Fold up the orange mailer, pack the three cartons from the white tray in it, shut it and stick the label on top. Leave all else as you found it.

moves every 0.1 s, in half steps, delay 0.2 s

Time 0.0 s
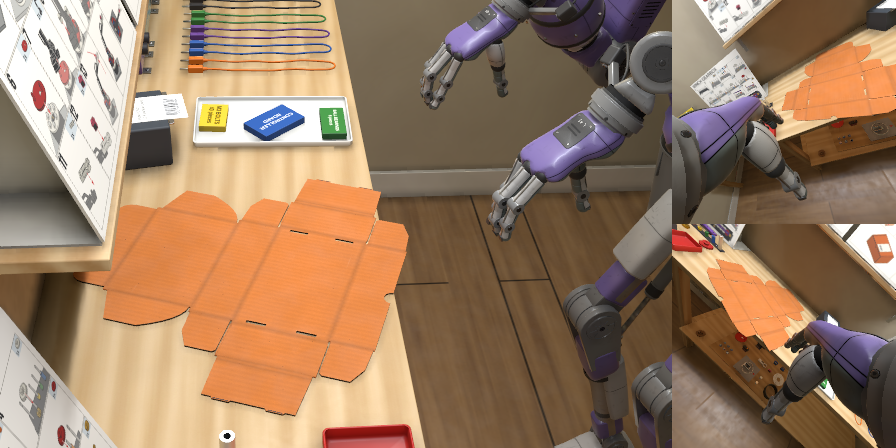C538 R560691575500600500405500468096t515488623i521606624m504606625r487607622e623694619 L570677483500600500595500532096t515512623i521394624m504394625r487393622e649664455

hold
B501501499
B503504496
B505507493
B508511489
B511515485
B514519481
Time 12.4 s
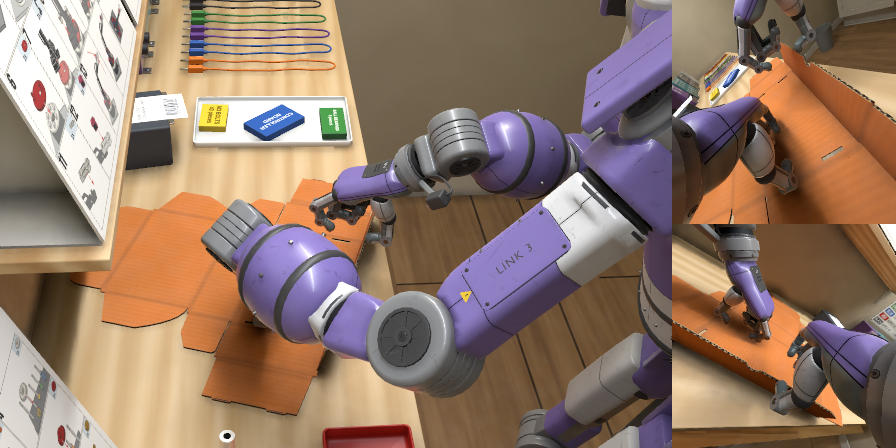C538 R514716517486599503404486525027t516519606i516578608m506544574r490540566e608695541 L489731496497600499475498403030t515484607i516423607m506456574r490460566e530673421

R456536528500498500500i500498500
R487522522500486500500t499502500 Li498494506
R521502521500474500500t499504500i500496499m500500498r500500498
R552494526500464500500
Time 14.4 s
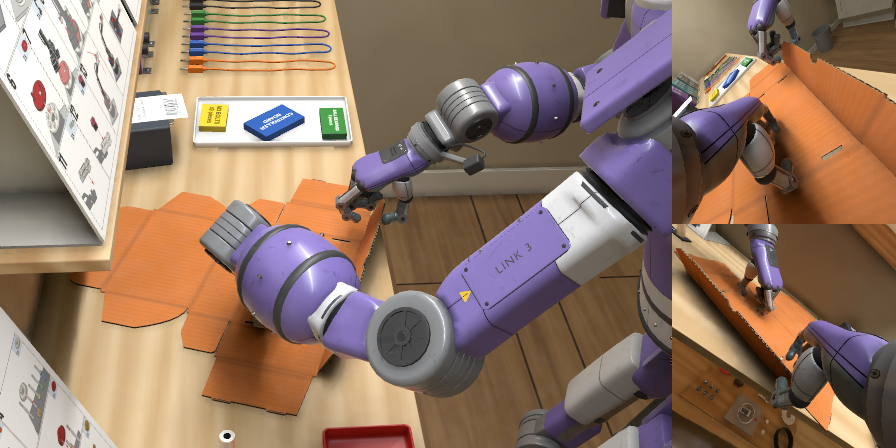C538 R523723534486599498402486484018t517524606i517570607m506544574r490540566e619681573 L489731496498600499474498403030t516484607i516422607m506456574r490460566e530672421

R490508535499462498500t500502500i500498500m500500501r500499500
R462494520499462498500t500503500i500497500r500500501
R439488500500464500500t500507498i501494498m500500499r500500499
R433490481500464500500t501514494i502487494m500500497r500500497
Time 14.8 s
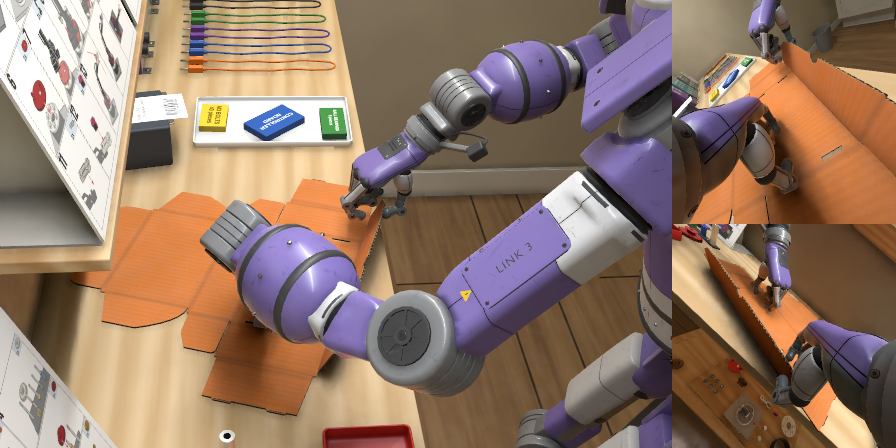C538 R523725539487599495408486463015t517526606i517568607m506543574r490540566e618673583 L489731496498600499475498403030t516484607i516422607m506456574r490460566e530672421

R440494459499462498500t502518492i503484492r500500497
R454498444499462498500t502511496i502491496m500500497r500500497
R471502430500462500500t501499502i498509506m500499501r500500502
R488510423498462501500t503501501i498512507m500498500r500500503 Lt500503498
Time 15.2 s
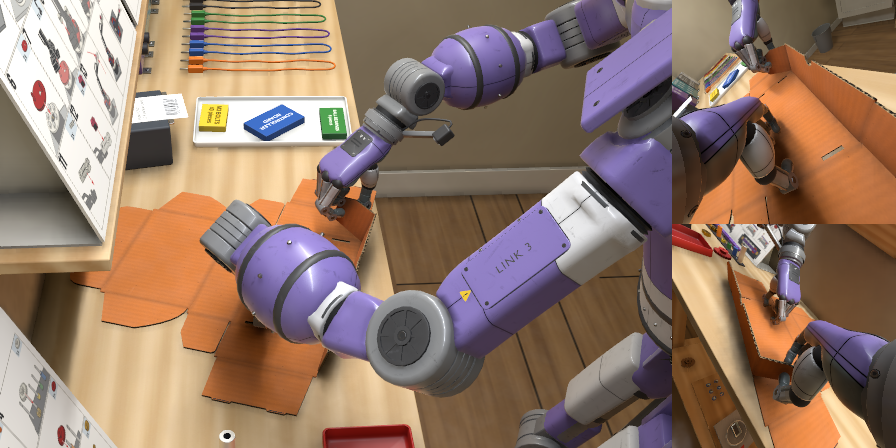C538 R511723534489599492421487440006t516529605i520554601m506546573r490540563e602669587 L489731496498600499474498403030t516484607i516422607m506456574r490460566e530672421

R509520426499462498500t505501498i498510505m500497502 Li498492506
R521518439499464498500i499504501
R530522452499464498500t503501499
R528516471497464500500t502498500i499503500
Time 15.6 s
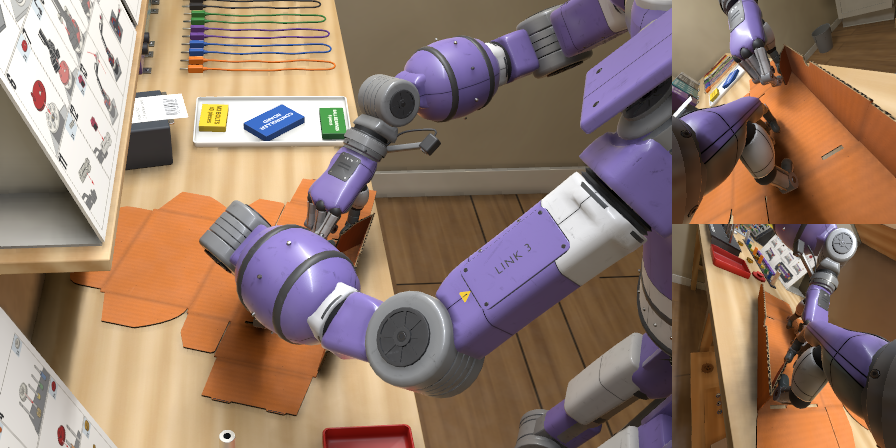C538 R511724519492599490442487420010t517529606i518564607m506544574r490540566e590671582 L489731496498600499474498403030t516484607i516422607m506456574r490460566e530672421

R503494503500466500500t501497500
R477472531500470497500t502496501
R472464556499476498500t500494501i499503500 Li498494506
R480472568500482500500t499501501i500497500
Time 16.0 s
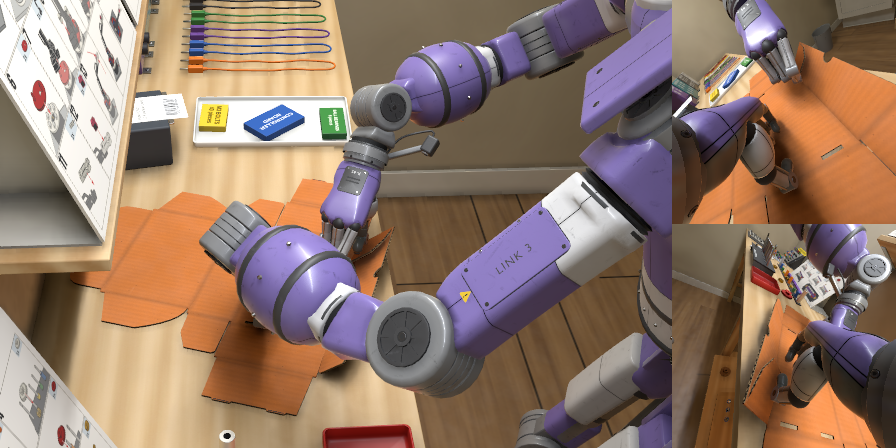C538 R514725516494599488464486408013t519527606i517567608m506543575r490540566e587671581 L489731496498600499474499403030t516484607i516422607m506456574r490460566e530672421

R463492567500490503500t499505499i501496499m500500499 Lt500504499
R435506562498496504500t500512496i502490496m500500497r500501498
R424512558498500504500t499502500i500499500m500501500r500500501 Lt501504499
R425512566500502506500t499503499i500496499m500500499r500500499
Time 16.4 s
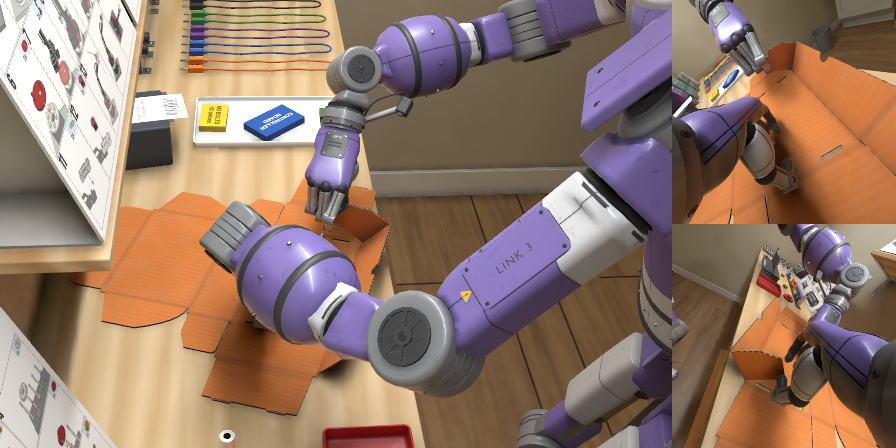C538 R508720529494599486475485404011t518528606i518565607m506543574r490540566e582666584 L489731496498600499474498403030t516484607i516422607m506456574r490460566e530672421

R431510573498502507500t499496502i499503502m500500502r500500501
R442510574500502506500t500498501m500500501
R457522564500502506500r500500501
R474534544 Li499495506
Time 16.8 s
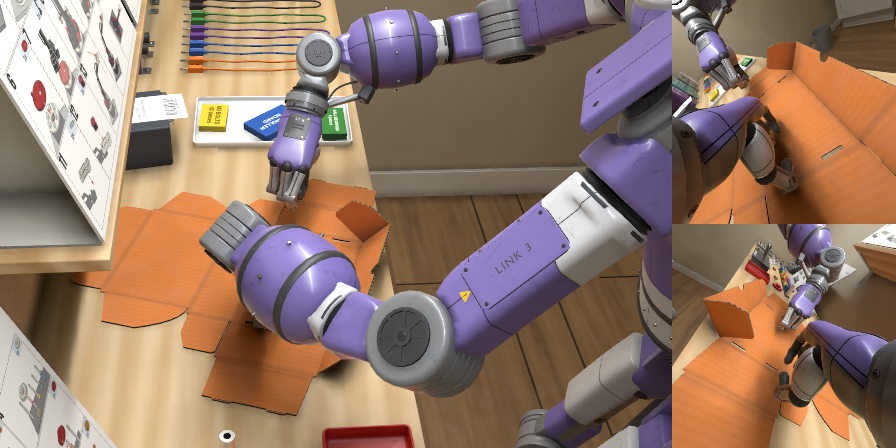C538 R493722544490598484475482405008t517531606i518563607m506543574r490540565e572665579 L489731496498600499474498403030t516484607i516422607m506456574r490460566e530672421

R485534529500500503500
R488526523
R493516514501502502500
hold
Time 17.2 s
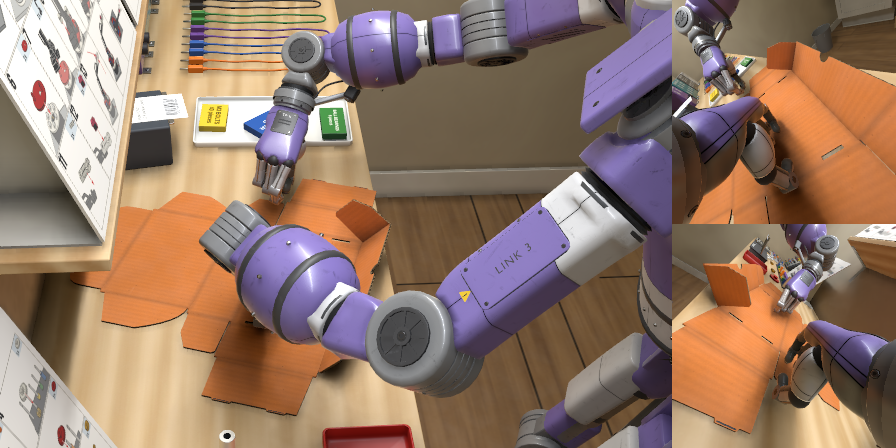C538 R488727553487598483475480405010t518529607i518564607m506543574r490540566e565664574 L489731496498600499474498403030t516484607i516422607m506456574r490460566e530672421

R497504500 Li498495507
hold
hold
hold
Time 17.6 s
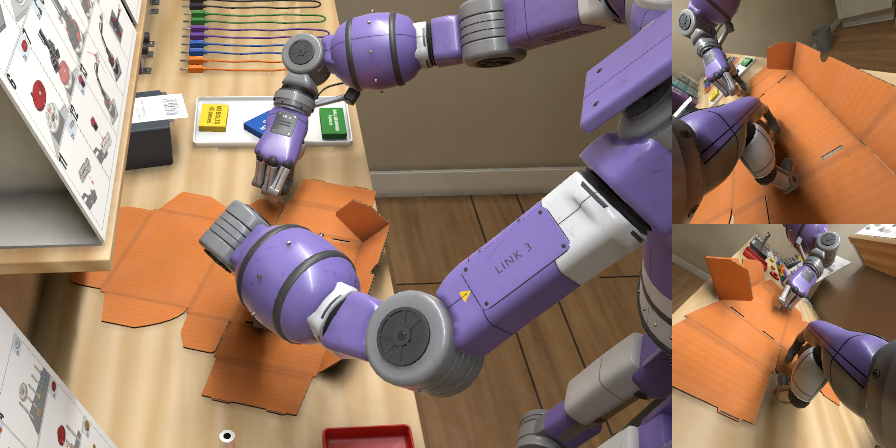C538 R488728553486598484475481405010t518529607i518564607m506543574r490540566e565664574 L489731496498600499474498403030t516484607i516422607m506456574r490460566e530672421

hold
hold
R496504501 Li498495506
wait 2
Lt501504499
hold
R494504500
R488514495500498500500
R482522492500496500500
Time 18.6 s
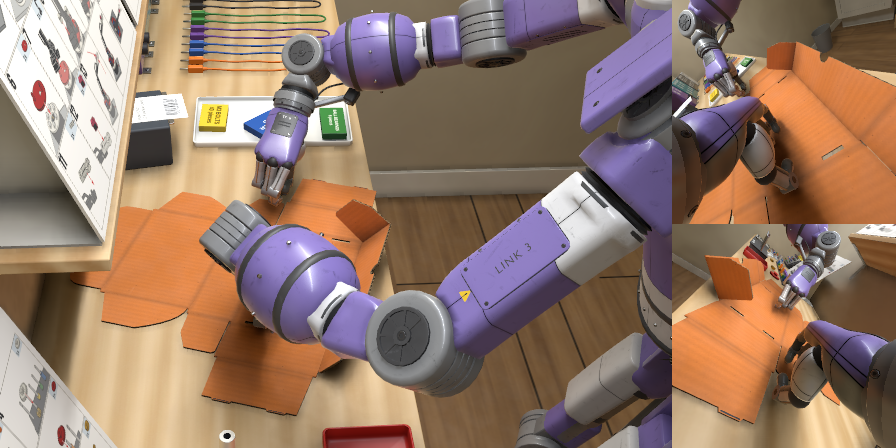C538 R488728554486598484475481405010t518529607i518564607m506543574r490540566e565664573 L489731496498600499474498403030t516484607i516422607m506456574r490460566e530672421

R485516492502496499500 L500540484
R491506492 L499540487
R495504491 Li498494506
R494504487
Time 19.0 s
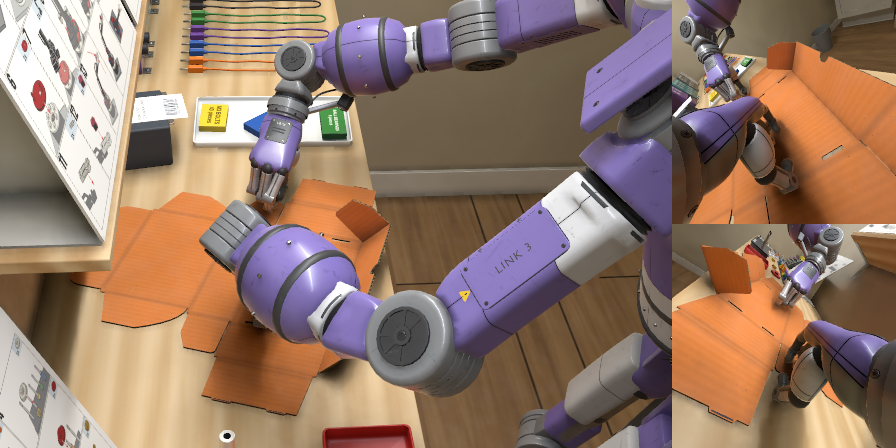C538 R486731552487598484477481405010t518529606i518564607m506543574r490540566e560663570 L489731496498600499474498403030t516484607i516422607m506456574r490460566e530672421

R494504487 Lt500503499
R494502487497500500500
R494496490486498502500 Lt500502499
R493490492473498502500
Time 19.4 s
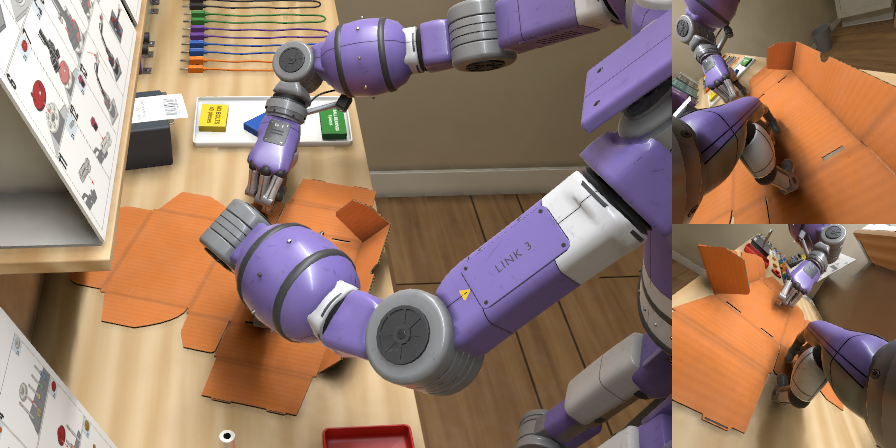C538 R485730551487598485477482405011t518528607i518564607m506543574r490540566e560663569 L489731496498600498474498403030t516485607i516423607m506456574r490460566e530672422

R493486492469498503500t499502498 Li498493506
R493484492471498504500t499503497
R494482487477498501500e450464464 Li498493506
R491476481483498499500t499504497e474480483
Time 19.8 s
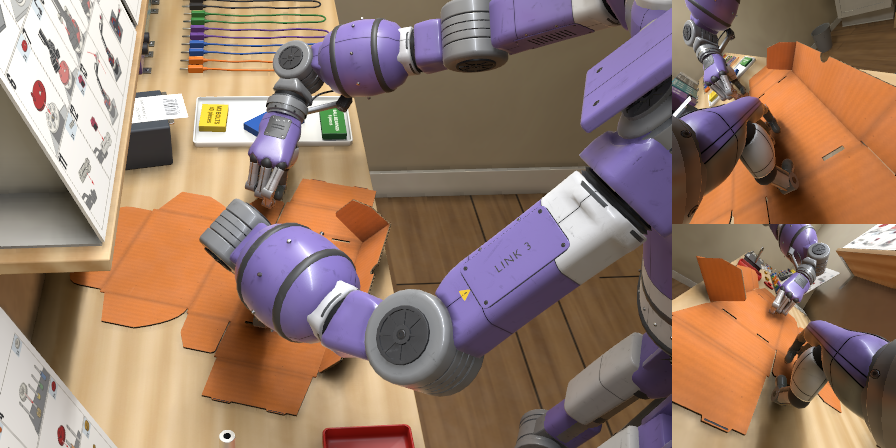C538 R485728551485594470478468408013t518527608i518564607m506543574r490540566e556661566 L489731496498600498474498403030t516485607i516423607m506456574r490460566e530672421

R490474477493496495500t500504498e507504508 Lt500501499i498492506
R487474469503496492500e528518523
R483478462512496490500e535524528
R483488453519498489500t500502501e527520522
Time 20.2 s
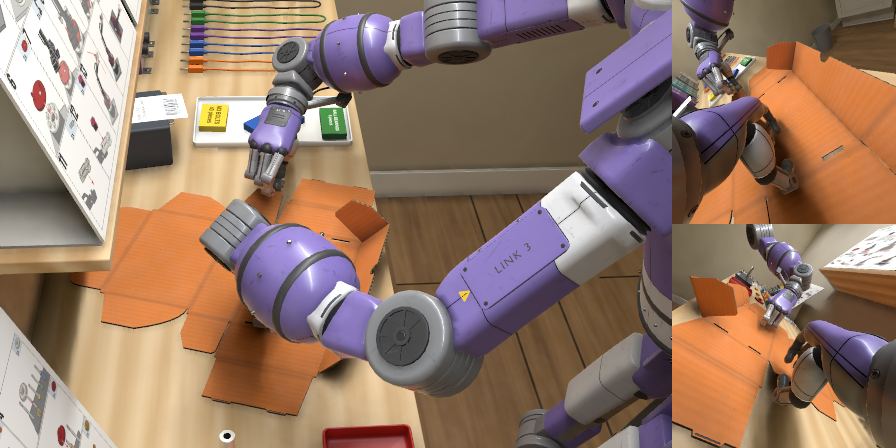C538 R485723549486590460479458412011t517529605i518564607m506543574r490540566e551657563 L489731496498600498474498403030t516485607i516423607m506456574r490460566e530672421

R482496446525498492500e516512510 L501540486
R480504438527500492500t499499504e503504497
R482516436520500493500t498496506 L500542484
R483524438510500496500
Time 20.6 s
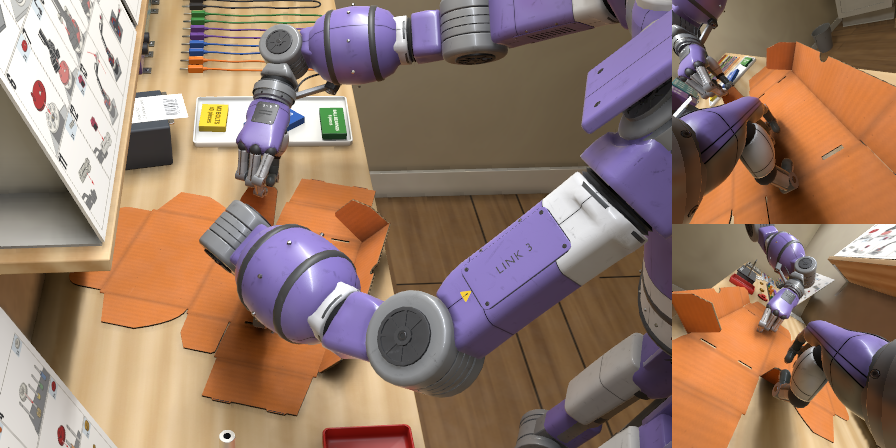C538 R483718542492596472478471407005t519534601i518564607m506543574r490540566e557660569 L489731496497600499474498403030t516484607i516422607m506456574r490460566e530672421

R482524446t499497503
R485534455
R488540465 Li498494507
R492540475t500499501 Lt500503500
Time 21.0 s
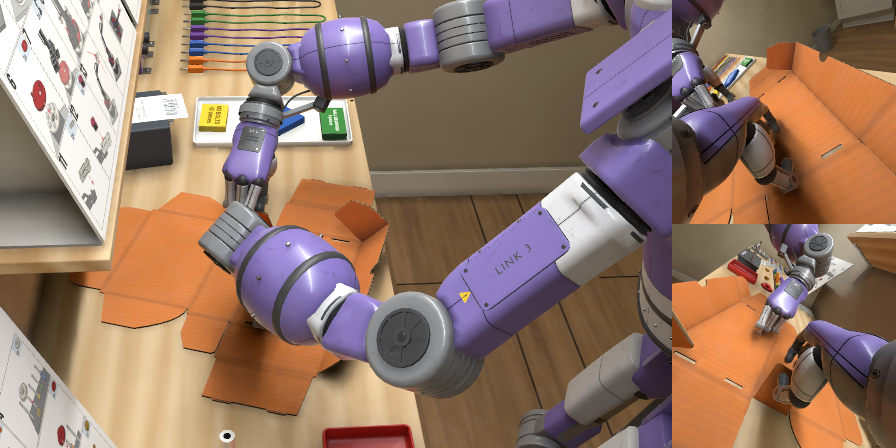C538 R480721529495598482477481405010t517529607i518564607m506543574r490540566e554662564 L489731496498600499474499403030t516483607i516421607m506456574r490460566e530673421

R492520488 Li498495507
R495484504t501500500
R500456516
R503450524t501501499 Lt500503500
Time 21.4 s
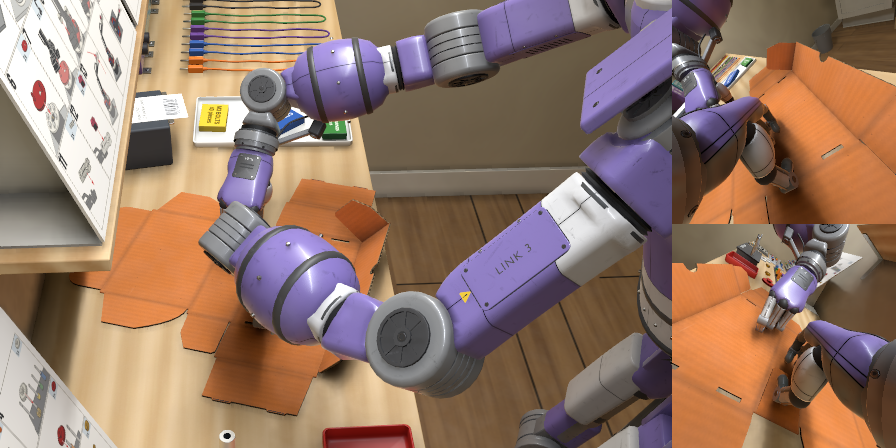C538 R479728524495598482477481405011t517528608i518564607m506543574r490540566e552663557 L489731496498600499474499403030t516484607i516422607m506456574r490460566e530673421

R513452539
R527452559
R547468576t500501499e553492573
R561492579
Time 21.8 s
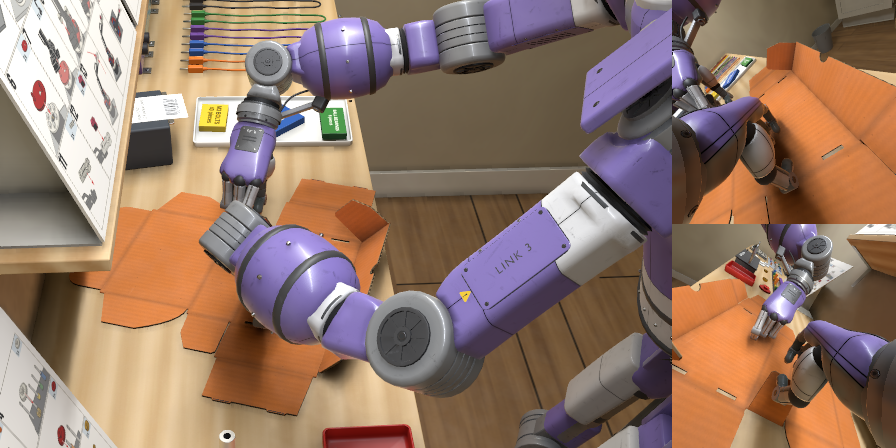C538 R480717529495598482477481405011t517528607i518565607m506543574r490540566e556661566 L489731496498600499474499403030t516484607i516422607m506456574r490460566e530672421

R571510579
R575518580
R573520577
R572526580 Li498494506
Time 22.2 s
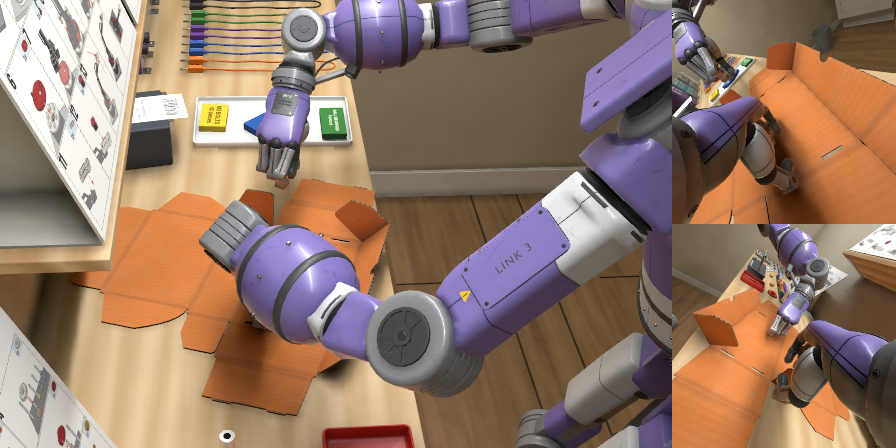C538 R493714545495598482477481405010t518529607i518565607m506543574r490540566e570661580 L489731496498600499474498403030t516484607i516422607m506456574r490460566e530672421

R558538566
R535552546
R515556527
R506548516
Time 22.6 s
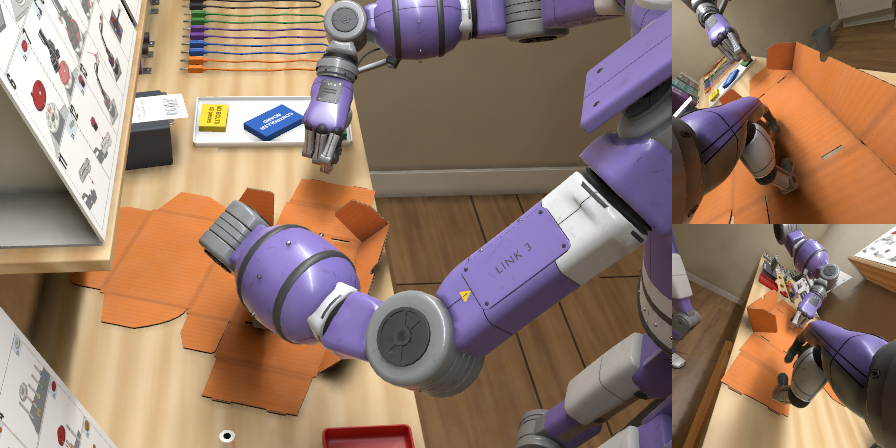C538 R509718561494598482477481405010t518529606i518565607m506543574r490540566e584661588 L489731496498600499474498403030t516484607i516422607m506456574r490460566e530672421

R502530511
R498514507
hold
hold
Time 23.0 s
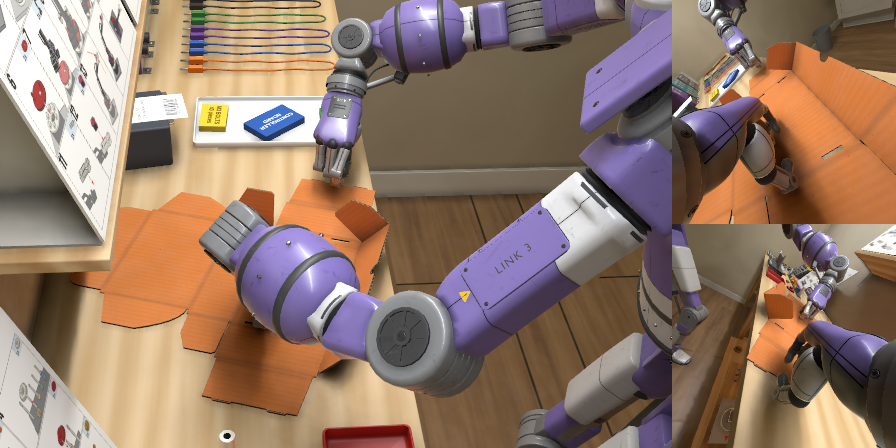C538 R512728566495598481477481405010t518529606i518565607m506543574r490540566e584664586 L489731496498600499474498403030t516484607i516422607m506456574r490460566e530672421

R497502500
hold
hold
R495514497e493500498
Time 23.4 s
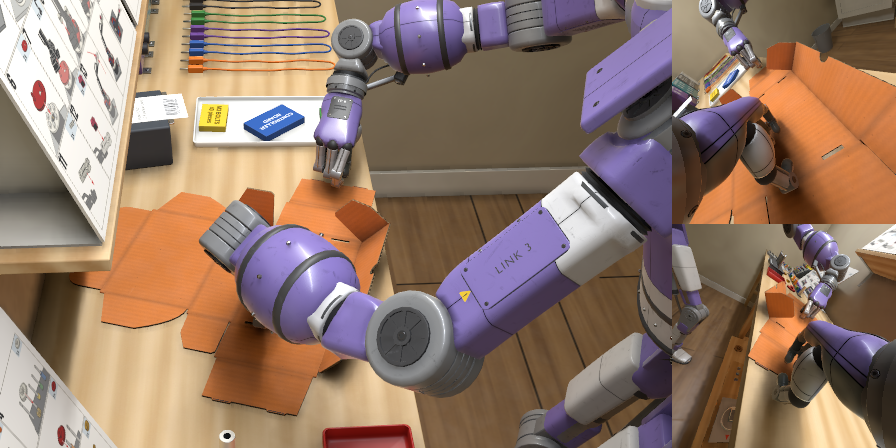C538 R512728566495598482477481405010t518529606i518565607m506543574r490540566e584664586 L489731496498600499474498403030t516484607i516422607m506456574r490460566e530672421

R492524494e488504492
R493518492e492506494
R493508492e497502497
R494504490
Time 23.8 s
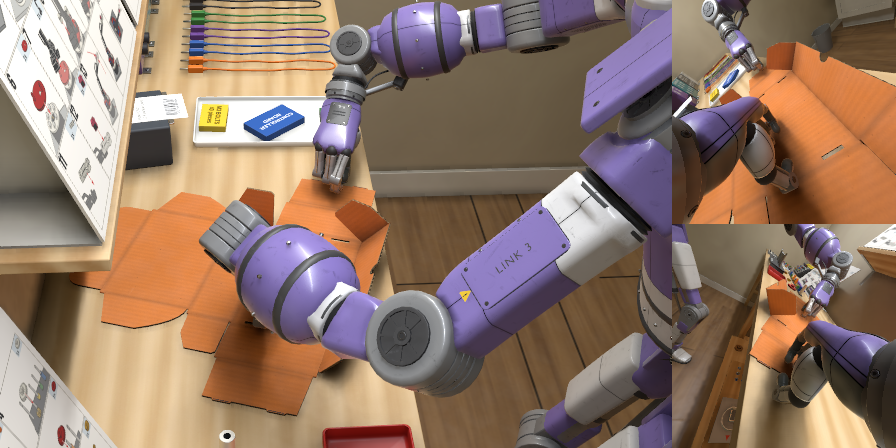C538 R511731565495598481477481405010t518529606i518565607m506543574r490540566e583664586 L489731496498600499474498403030t516484607i516422607m506456574r490460566e530672421

R493502485
R495502488
R495502488497498500500
R495496491484498503500
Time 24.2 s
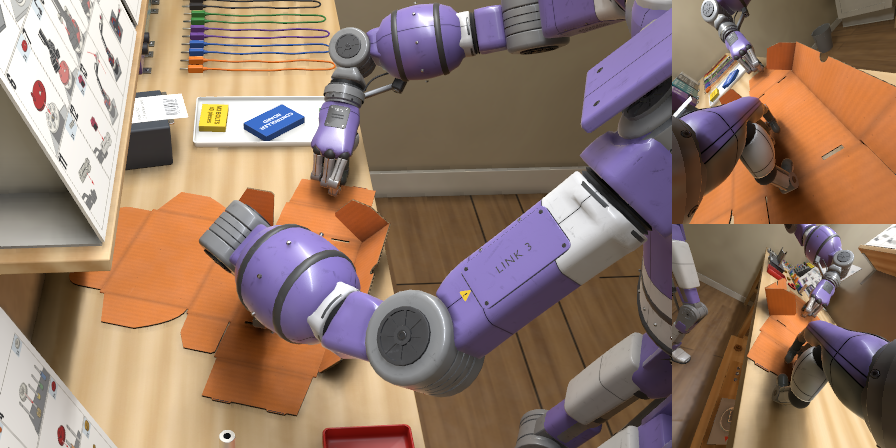C538 R511731563495598482477481405011t517528607i518565607m506543574r490540566e582664585 L489731496498600499474498403030t516484607i516422607m506456574r490460566e530672421

R496488493473500505500
R496482493467502510500t500503498
R495478491468502515500
R495476488475502517500t501504497 Lt499502500
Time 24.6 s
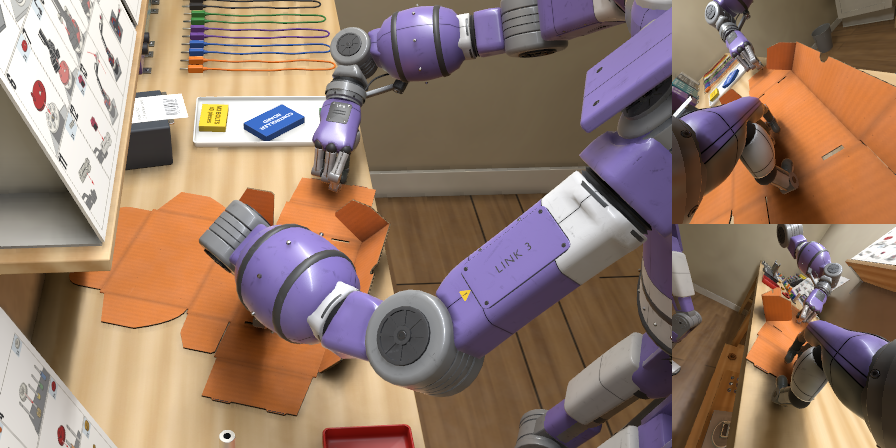C538 R511728563492595470477469408013t517526608i518565607m506543574r490540566e582665584 L489731496498600499474498403030t516484607i516422607m506456574r490460566e530672421

R493474482485504516500t501505497
R492472475504504510500
R491476468521506506500t500502499
R492480467525504505500t500503500i500498499m500500499r500500499
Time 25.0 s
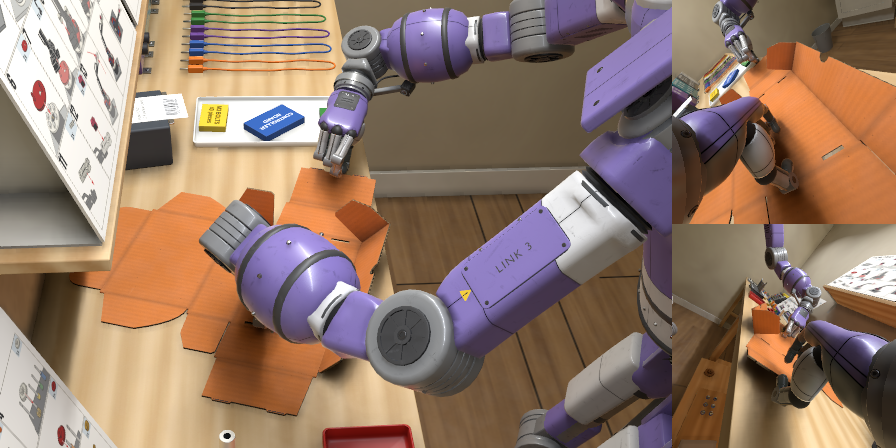C538 R510722562480589458479454413011t517528606i518565607m506543574r490540566e585667584 L489731496498600499474498403030t516484607i516422607m506456574r490460566e530672421

R494490471521502503500t500504500i501496498m500500497r500500497
R492494475518502503500i501495498 Lt500502500
R492496475520502501500t501504500i501496499m500500497r500500497e509484516
R488498462526502499500t501504500i500496499m500500497r500500497
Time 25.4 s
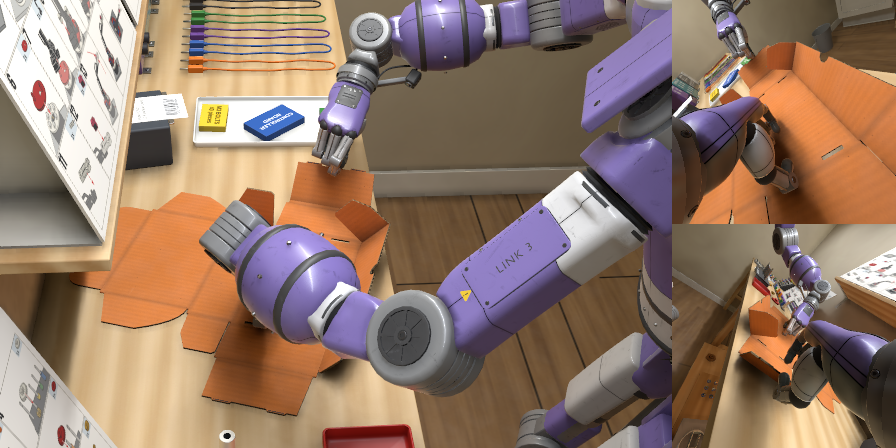C538 R509718557477594475478469407007t517530604i518562606m506543572r490540564e592665589 L489731496498600499475498403030t516484607i516422607m506456574r490460566e530672421

R485500452530500498500t501505500i500496499m500500497r500500497
R485510452530500495500t501499502i499504502m500499503r500500504
R488522465529500494500t501496504i499505503
R491526481529500494500t500494505
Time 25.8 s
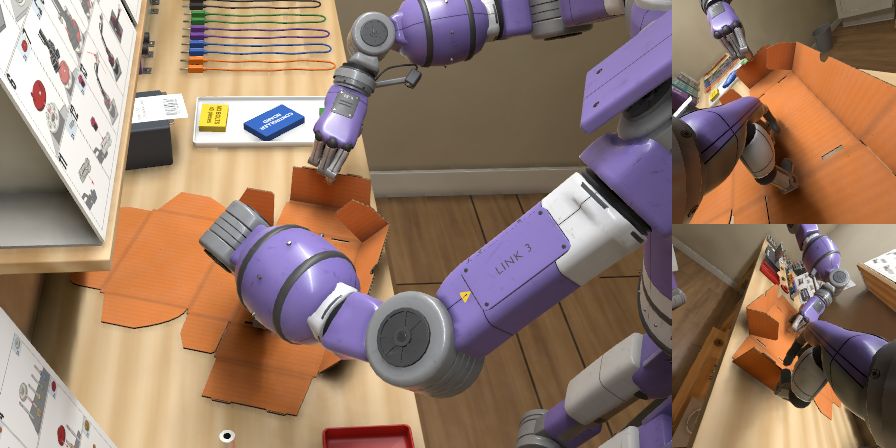C538 R507717550477597493477488403000t517536602i519557605m506543569r490540561e592661591 L489731496498600499474498403030t516484607i516422607m506456574r490460566e530673421

R496524493529500494500t500496507i500498501m500501503
R500518506524500495500t500498507i500495500m500501502
R502514517519500494500
R502514517512500495500t501497506i501495500 Lt500503500
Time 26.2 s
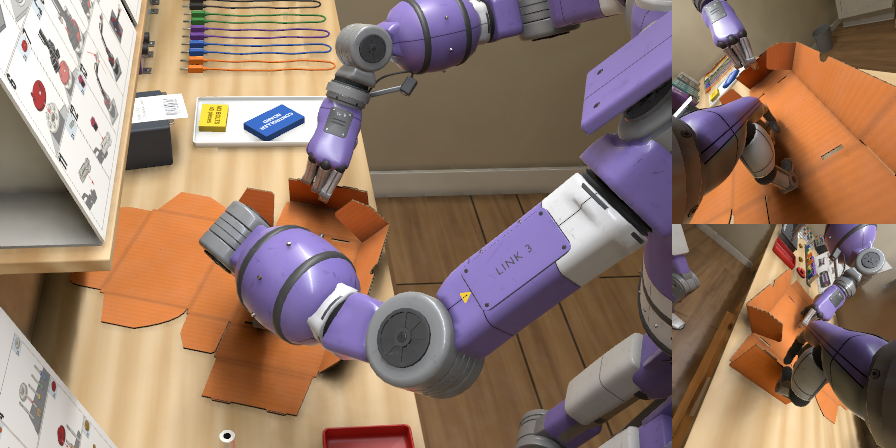C538 R506718547481597513477508403000t517539600i518561608m506543574r490540566e586661590 L489731496498600499474498403030t516484607i516422607m506456574r490460566e530673421

Rt500496506i500495500 Li498495506
Ri501495500
R500516506502500499500t500496506i500500499
hold
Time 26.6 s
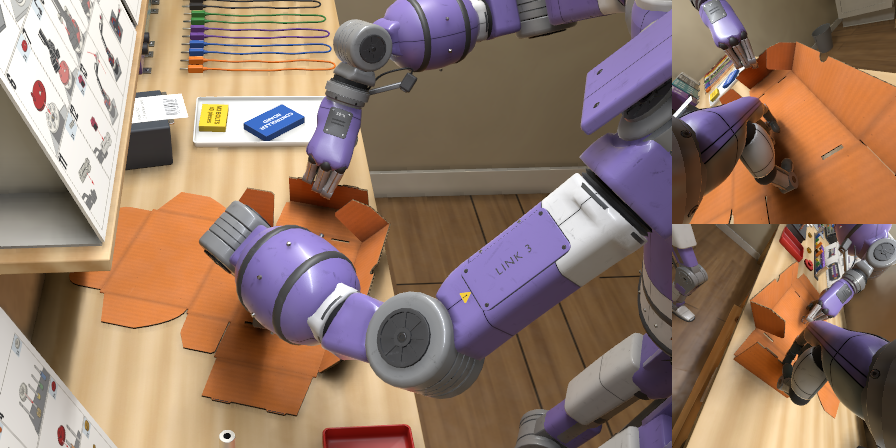C538 R507718549483597519477515404000t517542600i519556609m506543574r490540566e585660590 L489731496498600499474498403030t516484607i516422607m506456574r490460566e530673421

Rt500497506 Li498496506
hold
Lt500503500
hold
Rt500493507
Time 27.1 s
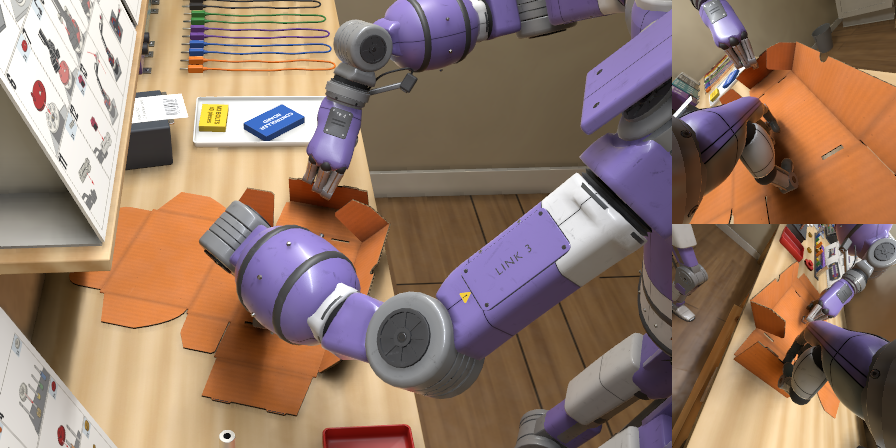C538 R507718549482597519477515404000t517544600i518558608m506543575r490540566e585660590 L489731496498600499474498403030t516484607i516422607m506456574r490460566e530673421

Rt501494506i501496498m500500499r500500499
Rt501497504i501493496m500500497r500500497
Rt501500503i502490495 Lt500504500
R500514506i502491495m500500497r500500497
R498502504m500500497r500500497
R497490500t501501503m500500497
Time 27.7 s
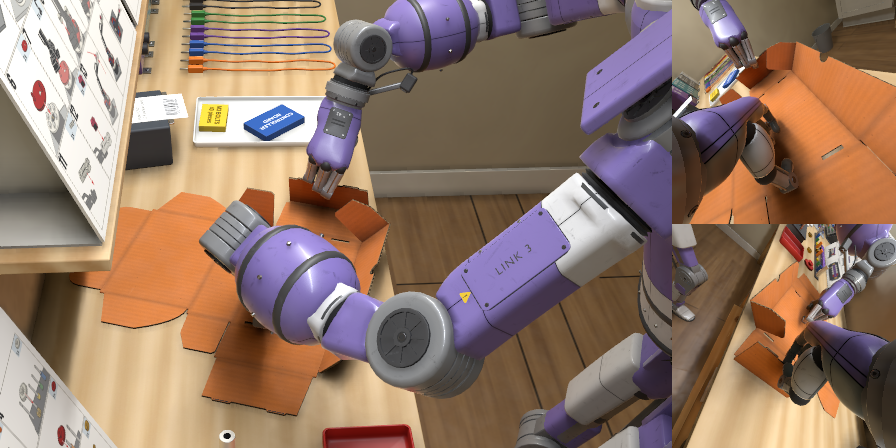C538 R507718549482597519477515404000t517544599i519557608m506543572r490540564e585660590 L489731496498600499474498403030t516484607i516422607m506456574r490460566e530673421

R494474487i501492495m500500497r500500497
R490458474t501504500i501492496m500500497 L500542484
R487454461m500500497r500501497 Lt500503500
R485460452t501505499m500500497
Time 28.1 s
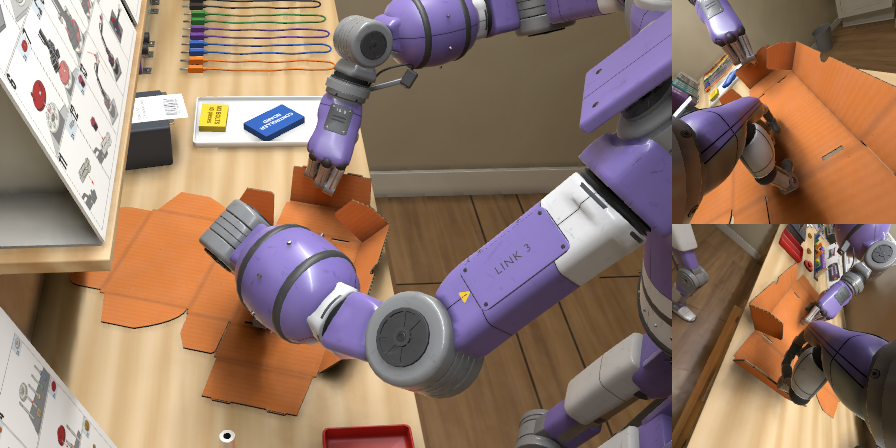C538 R507715548483597519477515404000t517543602i519553607m506543569r490540560e584659590 L489731496498600499474498403030t516485607i516423607m506456574r490460566e530673421

R481470442t501506498i501492495m500500497r500501498
R483482444m500501498r500501498
R487494464m500501498
R494500490m500501499r500501499 Li498494506
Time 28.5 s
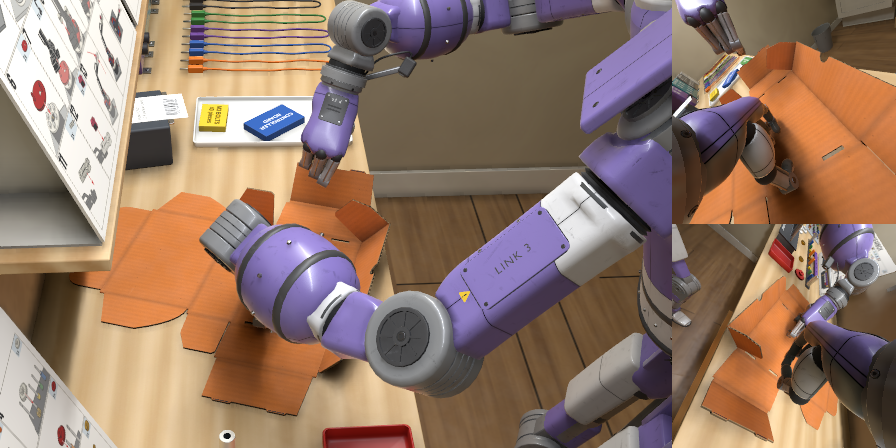C538 R505706538483596520477516404000t517542604i519553608m507544565r490542557e579659588 L489731496497600499474498403030t516485607i516423607m506456574r490460566e530673421

Rt501501501i501496498m500501497r500501498
R496502501t500499501i500499499m500501499r500501500 L496502501500500500500t500504500
Rm500500502r500500502
Rm500499505r500499504 Lt500500499
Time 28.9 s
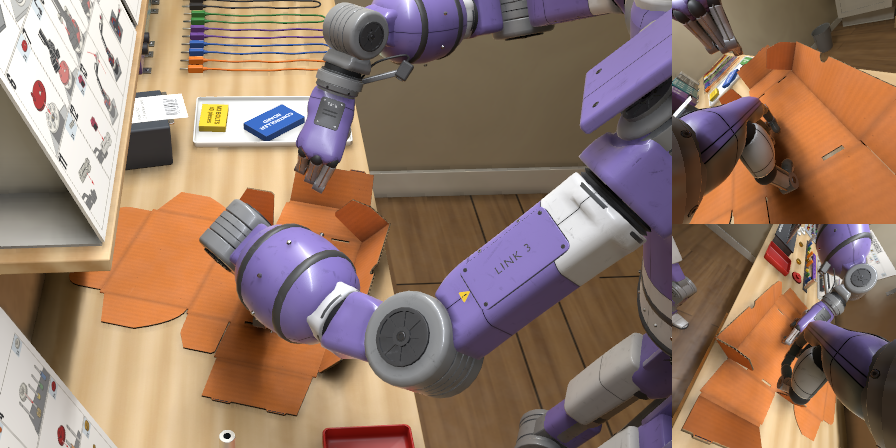C538 R504705534483597520477516404000t517542604i519553608m507545562r490543555e576659586 L489731496497600499474498403030t516484607i516423607m506456574r490460566e530673421

Lt500497499
Rm500499503r500499503 Li499497501
hold
R506498522491500502500t500499501i500499499m500500502 L506514498497498497500i500498500
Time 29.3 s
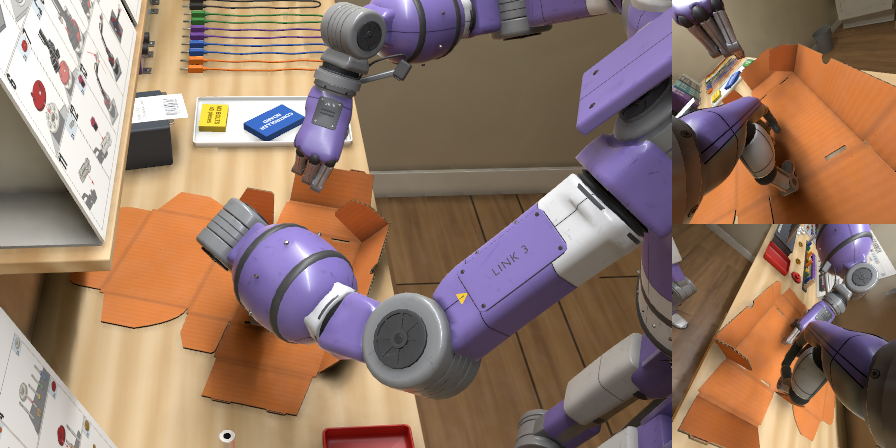C538 R503705534483597520477515404000t517542604i519553608m507544566r490542558e576659586 L488730496497600500474499403032t516486607i515420611m506456574r490460566e529673421

R516488558478500506500t500493502i499506500m500500502r500499503 L511518498498498494500i500498500
R524484582470500505500t500489502i498512500m500500502r500499505 L512530492493498495500i500499500
R526488591466500506500t500487502i498513500m500500502r500499505 L507548483487500501500i500499500
R521506582466500506500i499508500m500500502 L506552479486502502500
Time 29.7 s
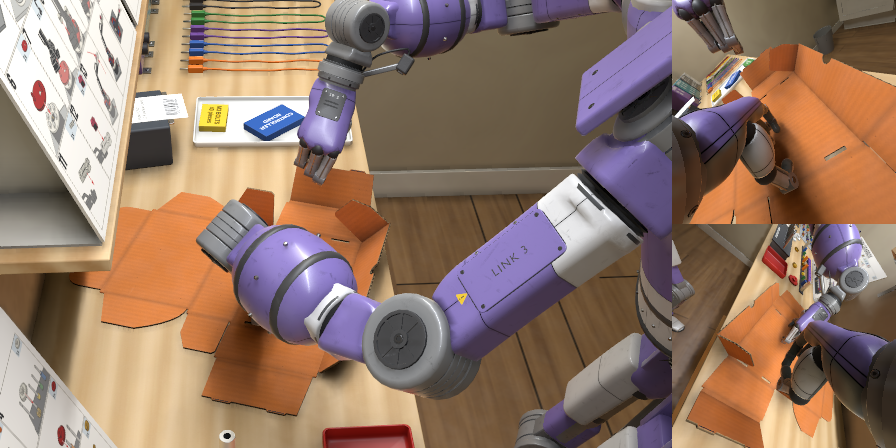C538 R504703538481597513477508403000t517540605i519555608m507544568r490541561e581658590 L489730496499600500475500403031t516484607i515421609m506456574r490460566e530673421

R515534575467500508500m500500505 L506552479
R507560563467500508500t500498500 Li500501504
R504578550467502508500 Li500502505
R493478477513500497500 L496502501500500500500i500504505
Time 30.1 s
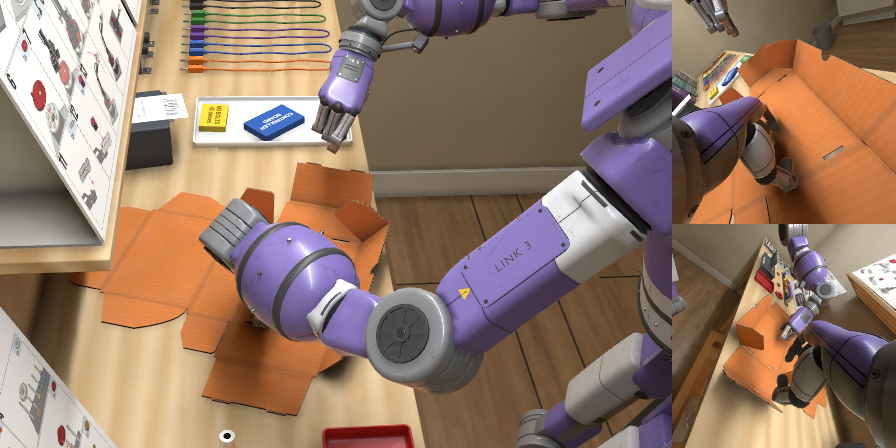C538 R510704555476596489477483404013t517528607i517567608m507544571r490540566e595656595 L489731496498600497475497403030t516482606i516419605m506456574r490460566e529672422

R489442457 Lt500502501i500505506
hold
hold
Lt500499500i500502502
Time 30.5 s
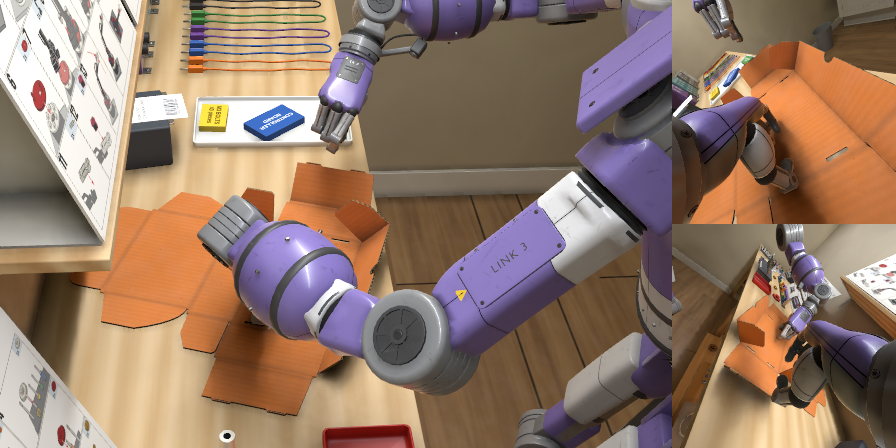C538 R509704555475596488477482404014t517527607i517567608m507544574r490540566e595656595 L488730497498600498475498403030t516484607i516422609m506456574r490460566e529673422

R499512508496500501500 L500512494497500497500t500498500i500501501
R501532520486500502500 L502514493499498496500t500495499i500502500m500500498r500500498
R505548530480500504500 L502524490497496497500t500501500i500499498m500500501r500501500
R505554533477500504500 L498538483492498499500t500502500m500500501r500500501
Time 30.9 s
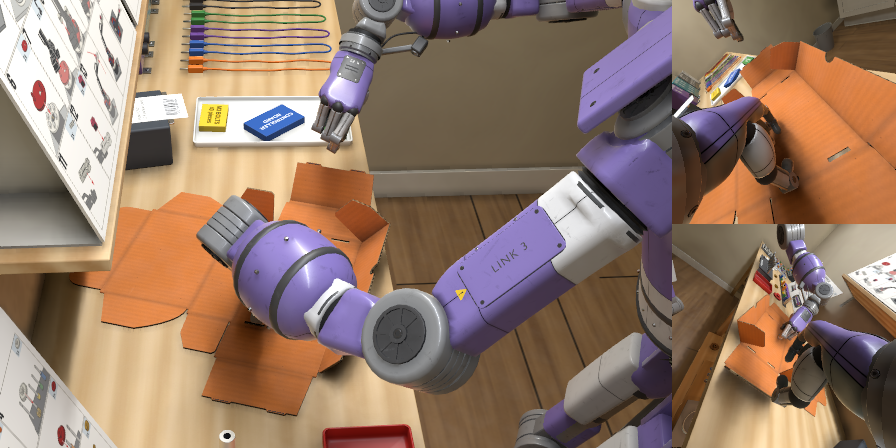C538 R509705556475596487477481404014t517527607i517567608m507544574r490540566e595657595 L488730497498600499475498403029t516483607i516423609m506456574r490460566e529672422

R501552520483500504500 L497542479489500502500r500500501
R495550494491500502500 L499542480t500504501
R490542477500500500500t500502499i500498499 Lt500505501i500501503
R490534474506500498500t501505498i501496498m500500499r500500499 Lt500506502i500502504
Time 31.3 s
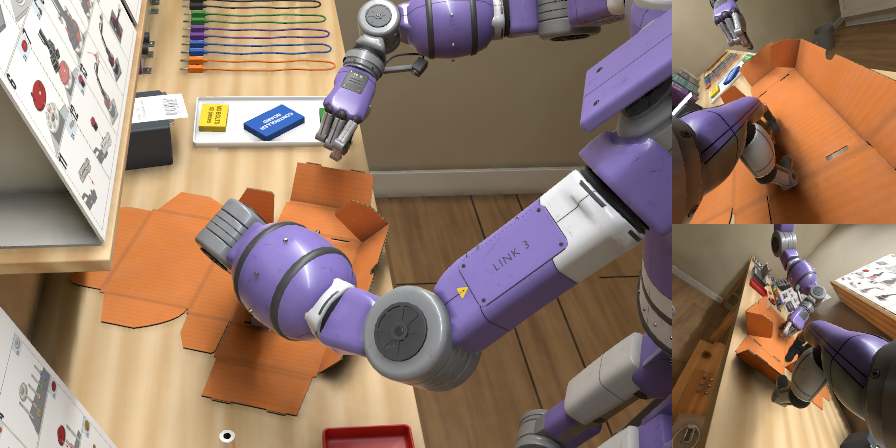C538 R510715561472592473478466408014t517527607i517567608m507544574r490540566e596663591 L488731497498600497476497403027t516480606i516421605m506456574r490460566e529672423

R490522477516500494500t500505500i500495500m499500500r500500501 Lt499507502
R489510475527500492500i500496501 Lt499508502i499502505
R489500472536500493500i500496501m500500501r500500501 Lt499509502
R489494472537500491500t500501500i501495500 Li499502506
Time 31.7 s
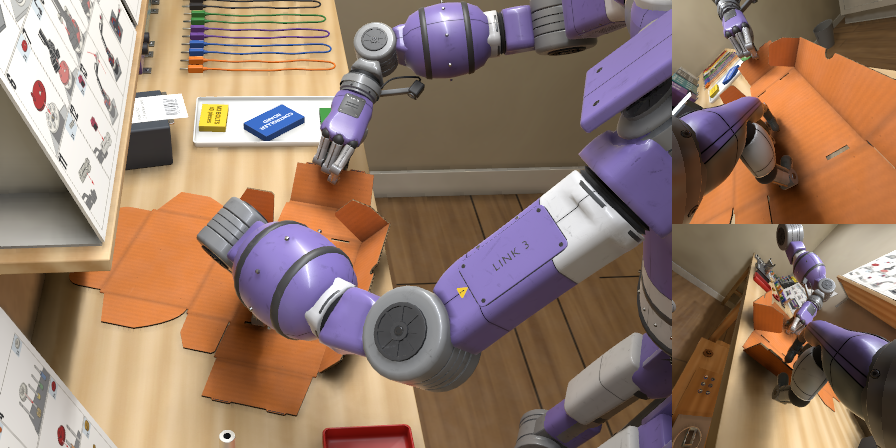C538 R509722557474593476478470407008t518530606i518564607m506544573r490540565e594666588 L488731497498600497476496403027t517480606i516421605m506456574r490460566e529672423

R489494472537500491500t500497500i501495500e474476510 Lt499510501
R489496475536500493500i500495500
R490496482529500494500t500497500i500495500 Lt499510501
Ri500495500 Li499500505
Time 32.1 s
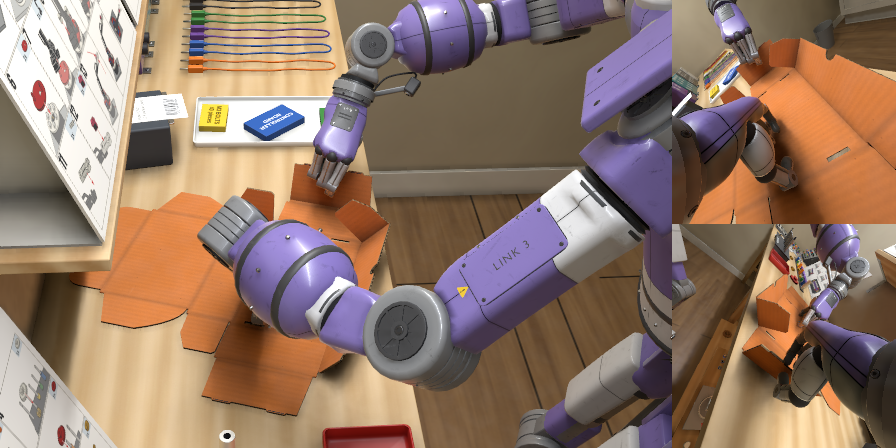C538 R508722552479598502477497403005t517531607i519558608m506543574r490540566e590662590 L488731497498600497476497403027t516481607i516423606m506456574r490460566e529672423

Rt500502499i500499499 Lt499510500
Rt501506498i501497497m500500499r500500498 Lt499511500i499499506
R496502498t501511495i502493494m500500497r500500497
R496502498502500499500t502515493i503488492r500500497 Lt499511500
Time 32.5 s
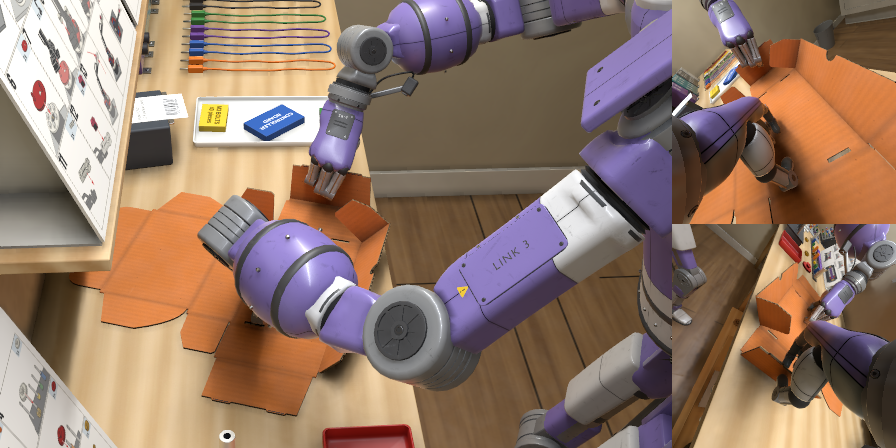C538 R508721551482597514477510403005t517528607i519553608m506543574r490540566e587660590 L488731497498600497476497403027t516482607i516423607m506456574r490460566e529672423

Rm500500497r500500497 Lt499511499i499497505
Rt501513494i501489495m500500497r500500497
Ri502489494m500500497r500500497
R495496497m500500497r500500497 Li498496505
